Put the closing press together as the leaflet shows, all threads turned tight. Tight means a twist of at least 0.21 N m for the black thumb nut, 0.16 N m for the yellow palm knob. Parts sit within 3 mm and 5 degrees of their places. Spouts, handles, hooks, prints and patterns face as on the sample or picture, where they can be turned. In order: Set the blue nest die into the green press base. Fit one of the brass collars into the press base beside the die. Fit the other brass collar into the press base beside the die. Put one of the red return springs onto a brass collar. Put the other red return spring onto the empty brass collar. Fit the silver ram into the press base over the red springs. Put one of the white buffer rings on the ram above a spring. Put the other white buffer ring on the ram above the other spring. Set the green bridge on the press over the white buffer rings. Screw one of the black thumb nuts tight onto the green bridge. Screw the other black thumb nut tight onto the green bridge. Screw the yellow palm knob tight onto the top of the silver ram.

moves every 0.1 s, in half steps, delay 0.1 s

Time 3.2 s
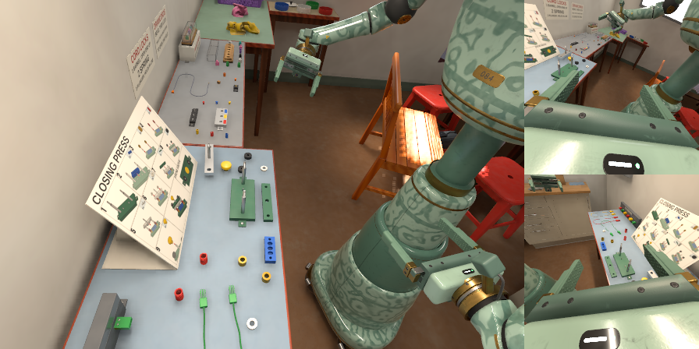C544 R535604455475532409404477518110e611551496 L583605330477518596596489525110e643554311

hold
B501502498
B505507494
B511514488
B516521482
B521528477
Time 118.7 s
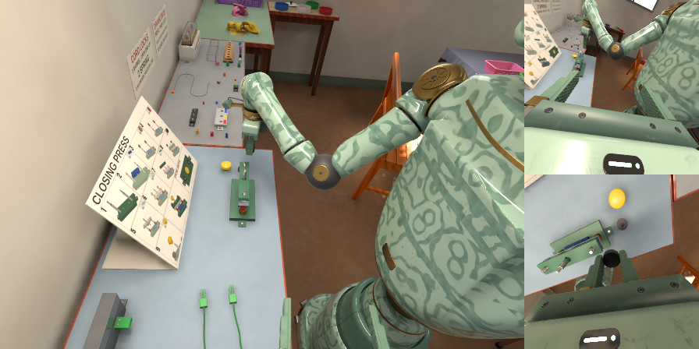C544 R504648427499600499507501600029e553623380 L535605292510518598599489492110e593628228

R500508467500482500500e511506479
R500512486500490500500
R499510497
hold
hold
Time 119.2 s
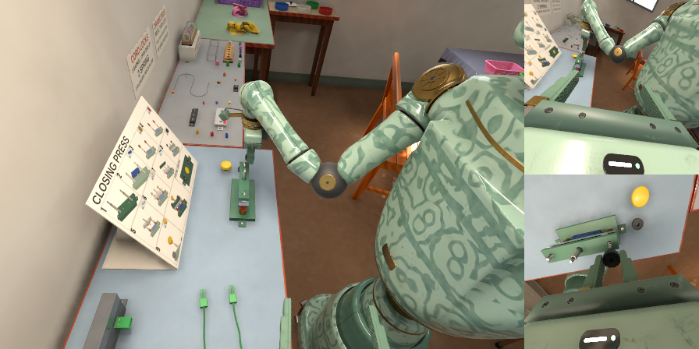C544 R504650421499600499495500600029e555624378 L535605292510518598599489492110e593628227

hold
hold
R497500501
R493500500
R487502499
R484504499
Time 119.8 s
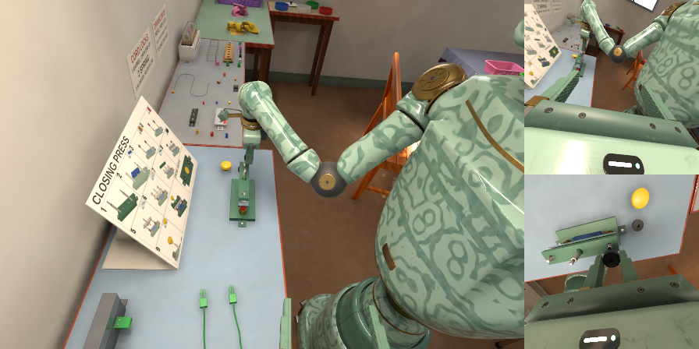C544 R503651421499600499496501600029e554624379 L535605292510518598599489492110e593628227

R488506500
R493508500
R497512501
R500514500
R500512500
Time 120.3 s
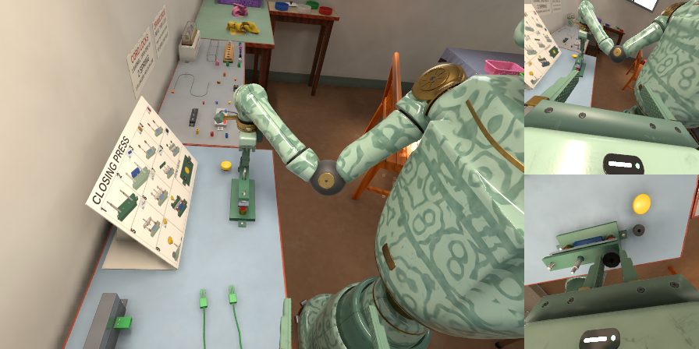C544 R501653421499600499496501600029e555626381 L535605292510518598599489492110e593628227

R500508500
hold
R502502501
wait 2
R502502501500546500500
R500502500500592500500
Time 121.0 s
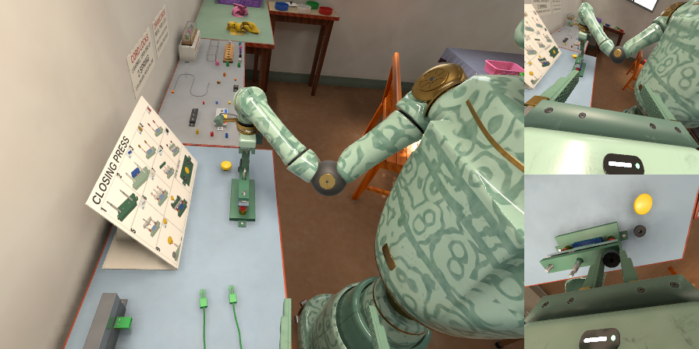C544 R501654421499600499498501600029e555626381 L535605292510518598599489492110e593628227

R500502500498614499500
R500502500498616499500
R502502501498618499500
R502502501498616499500
R502502501498616499500
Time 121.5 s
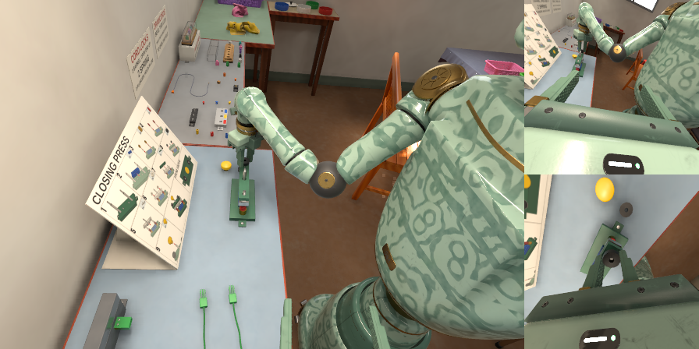C544 R501654421499600499584501554029e552620374 L535605292510517598599489492110e593628227

R502502501498616499500
R502502501498616499500
R502502501498614499500
R502502501499614497500e489476484
R502502501499616497500e494488491
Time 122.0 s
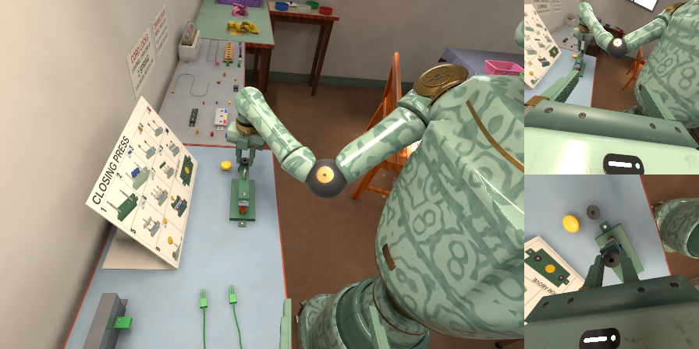C544 R500654421499600500589501455029e548613368 L535605292510517598599489492110e593628228

R502502501498616499500e498496499
R502502501498616499500e500500500
R502502501498616499500e499500502
R502502501498616499500e499500502
R503502499498614499500e501500503
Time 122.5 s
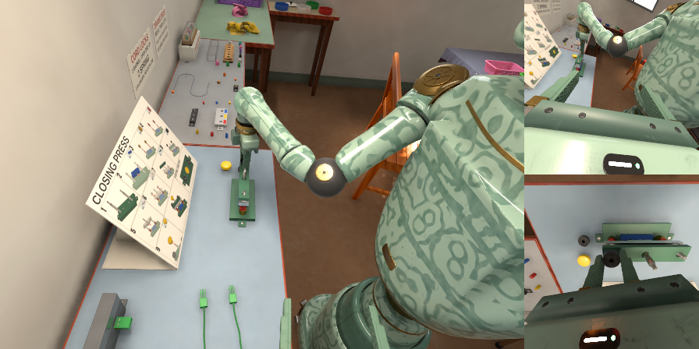C544 R500654421499600500505500400029e548612368 L535605292510517598599489492110e593628227

R503502499498614499500e501500503
R503502499498616499500e499500502
R503502499498608499510e499500502
R503502499498570499500
hold
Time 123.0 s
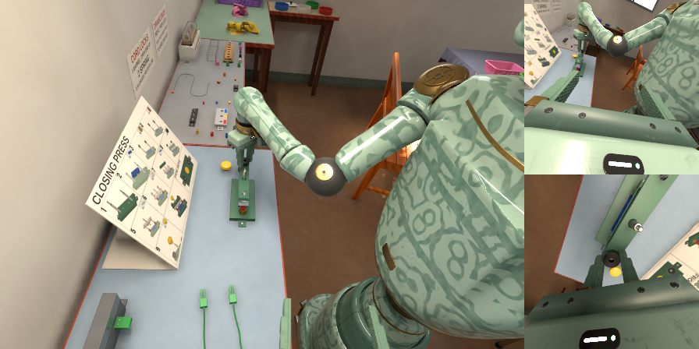C544 R501655421500600500420499441039e548612368 L535605292510518598599489492110e593628228

hold
R500498500500492500500
R500498500500456500500
R500498500499416502500
R502500501499394502500e515532521
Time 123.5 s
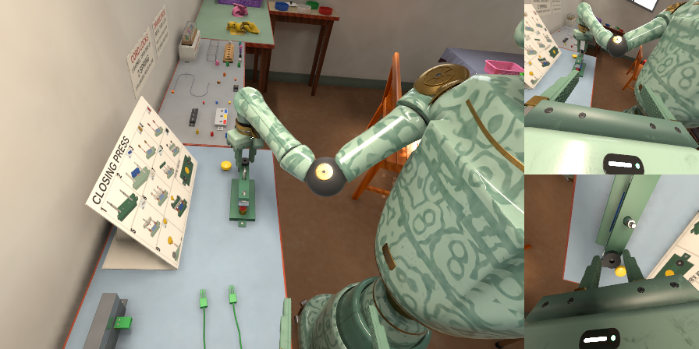C544 R501655421500600499430499429039e549614369 L535605292510518598599489492110e593628228

R502500501502390501500
R502500501500388500500
R500498500499390502500
R500500500499390502500
R500500500500390500500
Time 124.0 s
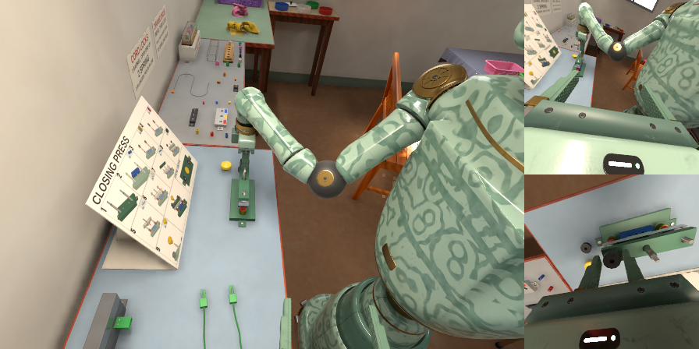C544 R501655421499600499521499402039e552621375 L535605292510518598599489492110e593628227

R500500500500390500500
R500498500500390500500e515524529
R502498501500390500500
R502500501500392500500
R500500500499392502500
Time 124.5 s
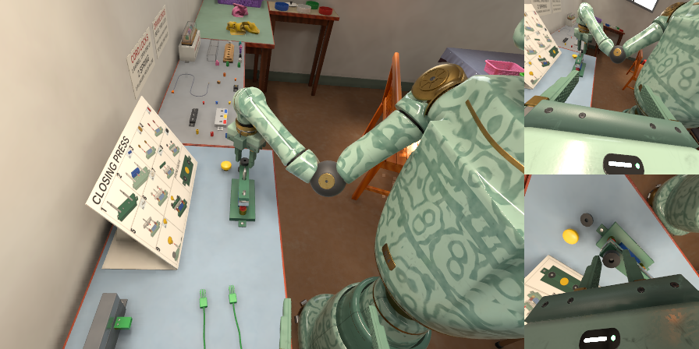C544 R501655421500600500594500465039e556626382 L535605292510518598599489492110e593628227

R500500500499392502500e507506512
R500498500499390502500e501500503
R500498500500390500500e500500500
R502500501500390500500e500502500
R502500501500390500500e500500500
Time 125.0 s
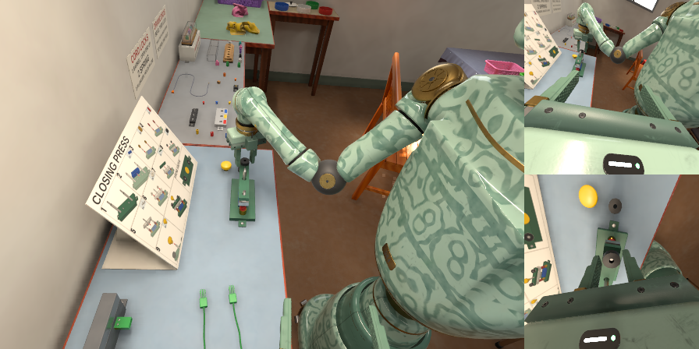C544 R501655421500600500581501559039e556627384 L535605292510518598599489492110e593628227

R500500500499390502500e502500501
R500498500499390502500
R500498500500390500500e506508513
R502500501500398500500
R501500498500434500500
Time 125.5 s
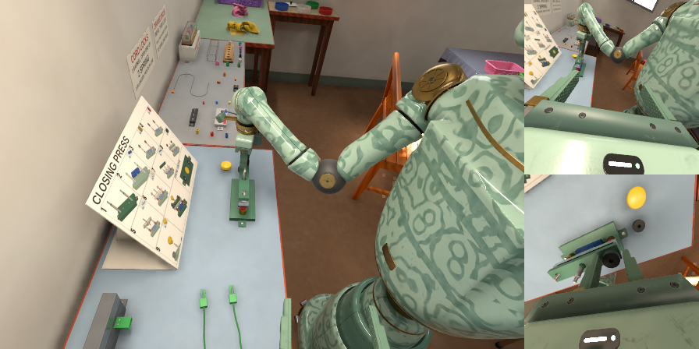C544 R501655421500600499495501600039e557628386 L535605292510518598599489492110e593628227

hold
hold
R502500501500500500486
hold
hold
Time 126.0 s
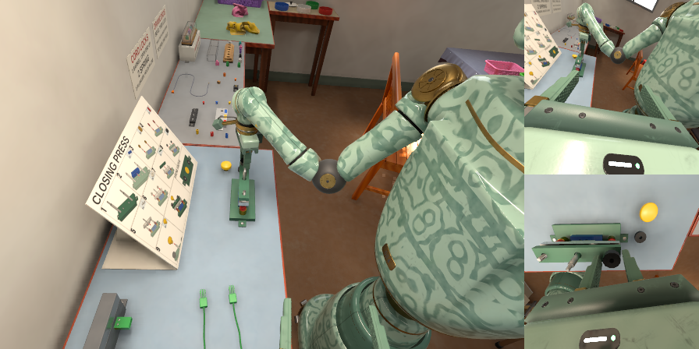C544 R501655421500600499475501597028e557628386 L535605292510518598599489492110e593628227

hold
R500500500500508500496
R500500500500546500500
R500500500500588500500
R502500501500610500500
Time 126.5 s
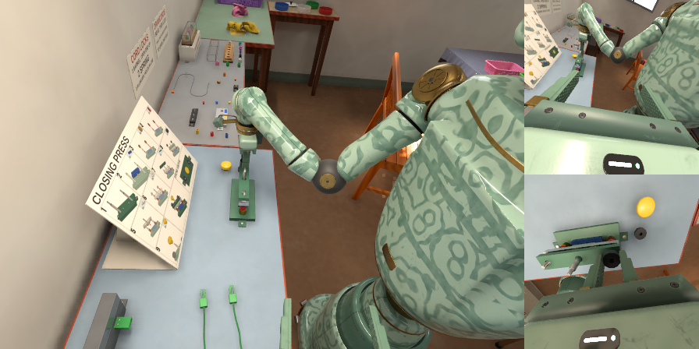C544 R501655421499600499506501600028e557627384 L535605292510518598599489492110e593628227

R502500501500616500500
R502500501500616500500
R502500501498614499500
R502500501498614499500
R502500501500614500500
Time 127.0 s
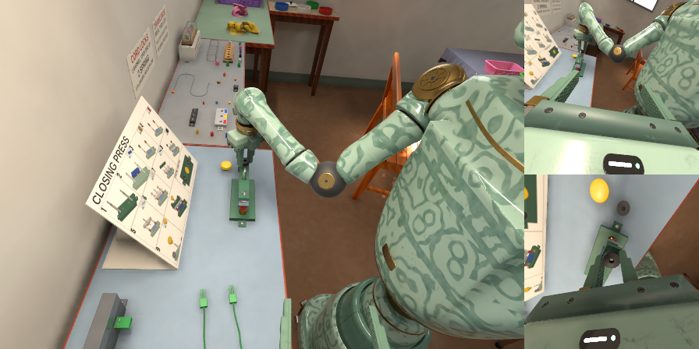C544 R501655421499600499589501545028e553622377 L535605292510518598599489492110e593628227

R502500501498614499500
R502500501498614499500
R502500501498616499500
R502500501498616499500
R503500499499614497500
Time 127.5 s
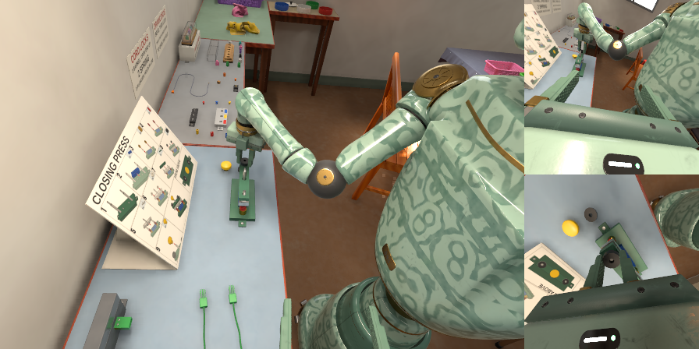C544 R500655421499600500584501446027e550615370 L535605292510517598599489492110e593628227

R503500499498614499500e490478486
R503500499498614499500e494488494
R503500499498614499500e498496499
R503500499498614499500e499500502
R503500499498614499500e499500502
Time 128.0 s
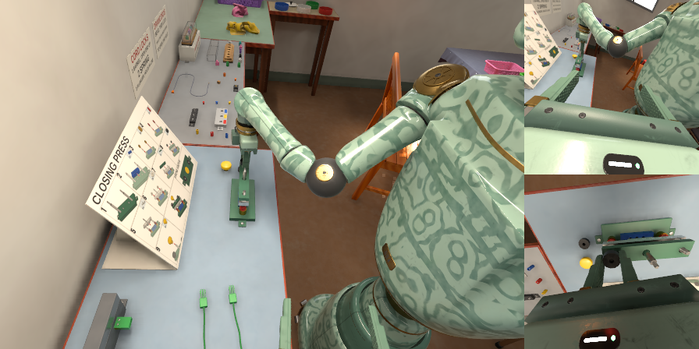C544 R500655421499600500497500400027e548613368 L535605292510518598599489492110e593628228

R503500499498614499500e499500502
R503500499498614499500e499500502
R503500499498614499500e499500502
R503500499498614499500e499500502
R503500499498614499500e499500502
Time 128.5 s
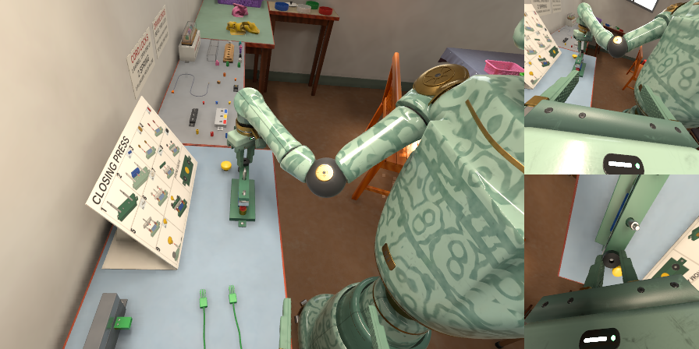C544 R500655421499600500412499452027e548613368 L535605292510518598599489492110e593628228

R503500499498614499500e499500502
R503500499498614499500e500500500
R503500499500614500500e502500501
R503500499500614500500e502500501
R503500499498608499500e499502502
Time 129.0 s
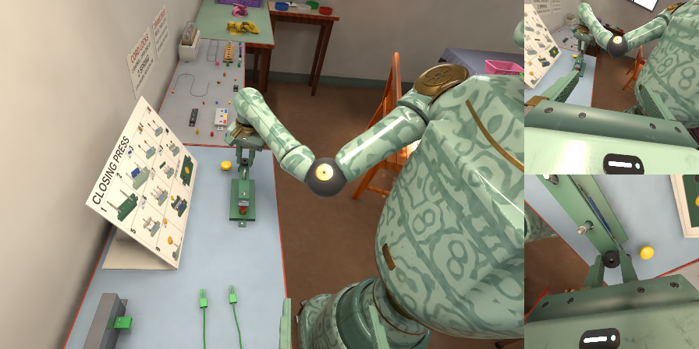C544 R500655421499600500414499551027e548612368 L535605292510518598599489492110e593628228

R503500499498570499500
hold
hold
hold
R503500499500498500511
hold
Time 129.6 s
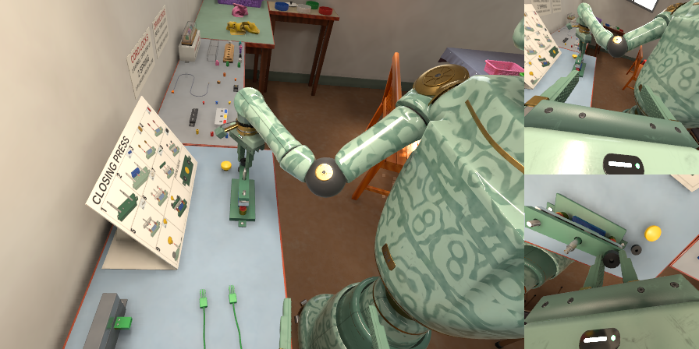C544 R500655421499600499434500575027e548612368 L535605292510518598599489492110e593628227

hold
R500498500
R500498500500476500500
R500498500500434500500
R500500500500402500500e513526520
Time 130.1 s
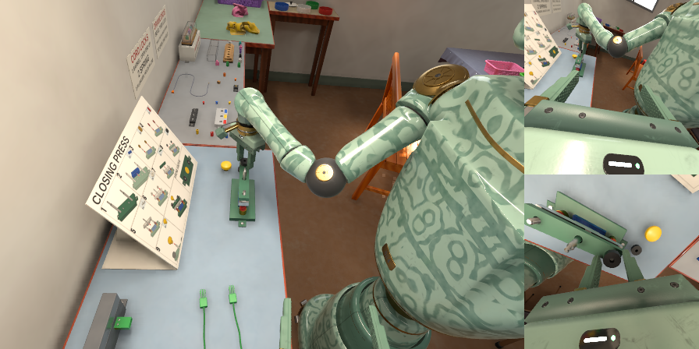C544 R501655421499600499425500566038e549614369 L535605292510518598599489492110e593628227

R500500500500390500500
R502500501500388500500
R502500501500390500500e514528526
R500498500499390502500
R499500502499390502500
